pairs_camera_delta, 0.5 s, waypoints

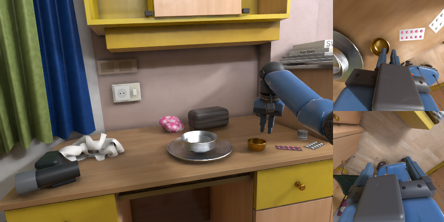R 853 160 478, 7 97 21, 81 7 -58, 94. L 390 70 765, 12 90 42, 81 15 -56, 15. Camera 1073, -7 -97 -21

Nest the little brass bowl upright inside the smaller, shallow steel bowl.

R: position x=+0 y=+0 z=+0 | L: position x=+1 y=+57 z=+12 rotation rx=-0.5 ry=+0.1 rz=-0.3 grip=+19
